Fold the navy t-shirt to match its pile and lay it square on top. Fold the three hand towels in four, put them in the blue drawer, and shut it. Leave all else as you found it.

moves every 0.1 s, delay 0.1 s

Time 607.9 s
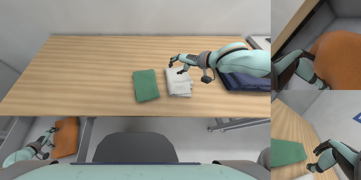C561 R552591328482597518431474568035t513515604i518563605m504563605e633541261 L379673259499600503515503401081t513510603i518410604m504410606e426609183 E500553

L504502500t501498501
L504502500t501496501i501503501
L505502500t502495501m500502500e498497498
L504502500e494495496
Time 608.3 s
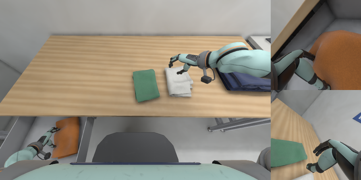C561 R552591328482597518431474568035t513515604i518563605m504563605e633541261 L380673260499600503515503401081t513509603i518410604m504410606e427609182 E500553

L503502500t501497501e494496497
hold
Lt501499500i501503501m500501499
Lm500500499
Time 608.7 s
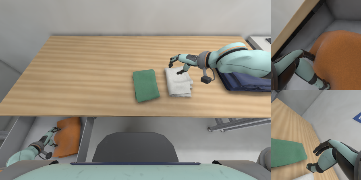C561 R552591328482597518432474568035t513515604i518563605m504563605e633541261 L382673260499600503515503401081t514506604i518411604m504411605e425607181 E500553

hold
Lt500499500
Lm500500501
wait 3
Li501504501
Lm499500500
hold
hold
Lt500499500i501505501
Li501506501m500499500
Li500508502
Li500509502
Li500511503
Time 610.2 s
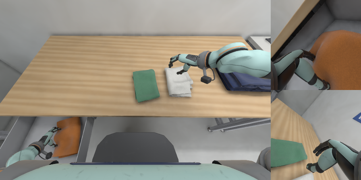C561 R552591328482597518432474568035t513515604i518563605m504563605e633541261 L382673260500600503515503401081t513506603i518413604m503411605e425607181 E500553

Li500512503
Li500512503
Li500512503
hold
hold
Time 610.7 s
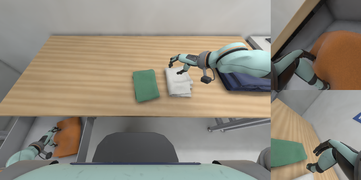C561 R552591328482597518432474568035t513515604i518563605m504563605e633541261 L382673260500600503515503401080t513506603i518416606m503411605e425607181 E500553

Lm500498500
hold
L500503497
L500503495498501500500i500509501
L500502493m500498499
L500502491498502500500
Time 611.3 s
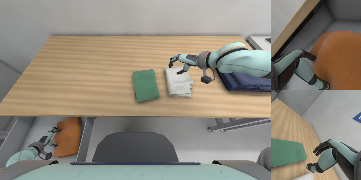C561 R552591328482597518432474568035t513515604i518563605m504563605e633541261 L382673259499600503515503401079t514505603i518417606m503411606e425607180 E500553

L500502490498502499500
L500502490498502499500
L500502490498503500500
L500502490499503500500
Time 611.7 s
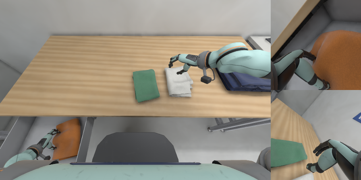C561 R552591328482597518432474568035t513515604i518563605m504563605e633541261 L382673256500600502512502401079t514505603i518418606m504411605e424605178 E500553

L500502490499502500500m500498500
L500502490498502500500t499500500
L500502490498503500500
L500502490499503500500
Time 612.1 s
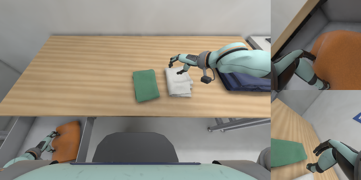C561 R552591328482597518432474568035t513515604i518563605m504563605e633541261 L382673253499600502509502400079t514505603i518418606m504410605e424603176 E500553

L500503489499503499500
L500503489
L500502490498502500500i499508502
L500502490498503500500
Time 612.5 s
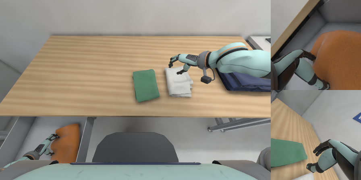C561 R552591328482597518432474568035t513515604i518563605m504563605e633541261 L382673249500600502505502400079t513505603i518418606m504410605e424601174 E500553

L500502490499503500500
L500502490499503500500
L500503489t500502501
L500503489498502500500t500503500i501507501
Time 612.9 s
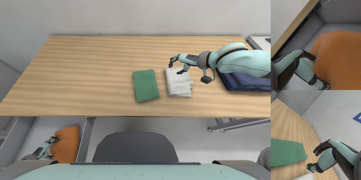C561 R552591328482597518432474568035t513515604i518563605m504563605e633541261 L383673245500600502501502400079t513505603i517418606m503410605e424599172 E500553

L500502490498503500500
L500502490499503500500t500501499i501506501m500499500
L499503490499503500500m499500500
L499503490t500502500m499500500
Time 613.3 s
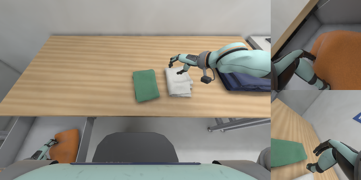C561 R552591328482597518432474568035t513515604i518563605m504563605e633541261 L383673242499600502497502400081t513508603i517417606m503410605e424597170 E500553

L500502491498502499500m500501500
L500502492
L500502495499501500500t500501500
L499502497
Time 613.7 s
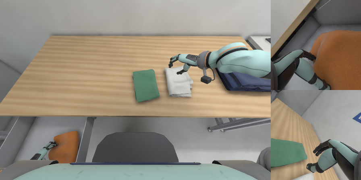C561 R552591328482597518432474568035t513515604i518563605m504563605e633541261 L383673238500600502495502400081t513510603i517417606m503410605e424596169 E500553

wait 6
Li500508501
hold
hold
hold
hold
Li500508501
Lm501499500
hold
Li500508502m500498500
hold
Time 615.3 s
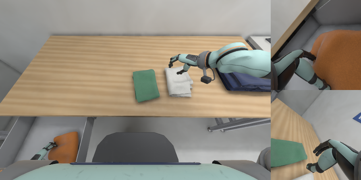C561 R552591328482597518432474568035t513515604i518563605m504563605e633541261 L383673238500600503495503400081t513511603i518418606m504411605e424596169 E500553

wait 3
Li499507501
Li499506501m500498500
hold
hold
Li500505501m499498500
hold
hold
Li500505500m500498499
Li500504500
hold
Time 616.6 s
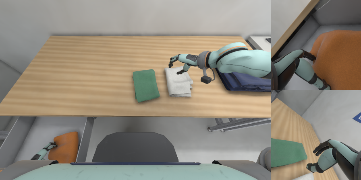C561 R552591328482597518432474568035t513515604i518563605m504563605e633541261 L383673238500600503494503400081t513511603i517418606m503410606e424596169 E500553

hold
L500502499i500506501
Li500507502
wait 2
Li500507501
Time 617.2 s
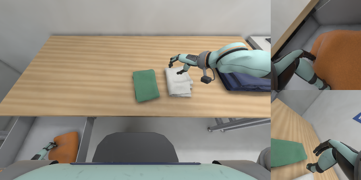C561 R552591328482597518432474568035t513515604i518563605m504563605e633541261 L383673238500600503495503400081t513511603i517418606m503410605e424596169 E500553

hold
hold
hold
hold
hold
hold
Lm500498500
Li501507501
Li501508501
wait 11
Lm499498500
hold
hold
L500502499498501500500
hold
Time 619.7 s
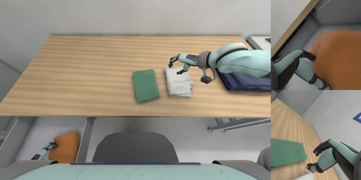C561 R552591328482597518432474568035t513515604i518563605m504563605e633541261 L383673238500600503495503400081t513511603i518418606m503410606e424596169 E500553

hold
Lm500499499
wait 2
Li500508502m501499500
hold
Li500507501
Li500507501
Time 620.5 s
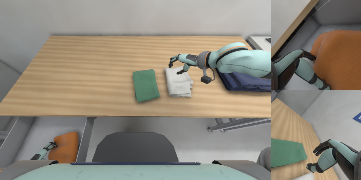C561 R552591328482597518432474568035t513515604i518563605m504563605e633541261 L383673238500600502494502400081t513511603i517419606m503410605e424596169 E500553

hold
Li500506501
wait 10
Lm500500501
hold
hold
hold
hold
Lm500500499
hold
L499495499
L499484499m501499500e499494495
L498477500i501504501
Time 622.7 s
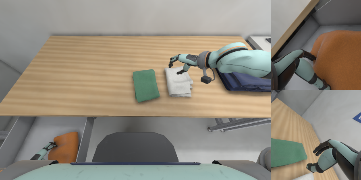C561 R552591328482597518432475568035t513515604i518563605m504563605e633541261 L383672238500600502494502400081t513511603i517420606m503411605e424595168 E500553

L499474501i501497500
L499481500i500489498m500501500
L500492500i500488497
L500498500
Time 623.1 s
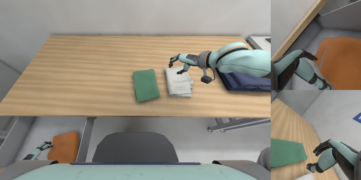C561 R552591328482597518431475568035t513515604i518563605m504563605e633541261 L383663238500600501494501400081t513511603i518420607m504410605e423591165 E500553

hold
Li500497499
hold
hold
hold
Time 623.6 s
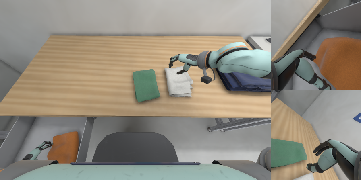C561 R552591328482597518431475568035t513515604i518563605m504563605e633541261 L383662238500600501494501400081t513511603i518412605m504411605e423590165 E500553

L497491504t500496501i500501500m500501500
L494482509498500500500t500488501i500507501m500507500
L493473515497501500500t500484501i500512501m500512500
L493466520497502500500t500486501i500509500m499512500
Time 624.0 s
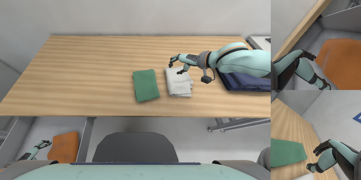C561 R552591328482597518431475568035t513515604i518563605m504563605e633541261 L381659240500600500494500400080t513507604i518415606m504412605e420589165 E500553

L494464523496502500500t500488500m499512500e472485505
L496464525496501500500t500489500i500506499m500512500
L498465527497501501500t500495500i500509500m500512500
L500466528497502501500t500496500i500510500m500505500
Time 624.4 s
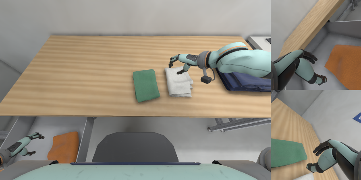C561 R552591328482597518431475568035t513515604i518563605m504563605e633541261 L379644250500600493492493401051t513490605i518425606m503428605e407582167 E500553

L503468529497502500500t500498500i500504500m500504500
L506469530497502500500t500501500m500501500
L509469531497502500500t500495499i500503499m500503499e471487524
L511471532497502500500t500499500i500503500m500501500
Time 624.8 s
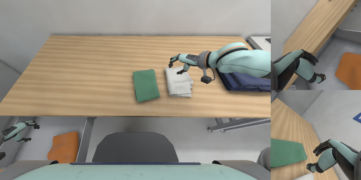C561 R552591328482597518431475568035t513515604i518563605m504563605e633541261 L380630263498599488489488401040t513487605i518433606m503435605e393574175 E500553

L513475534498502500500t500494500i500504500m500502500
L515479534498502500500t500501500i500501500m500500501
L519485534
L522489534501501500500i500499500
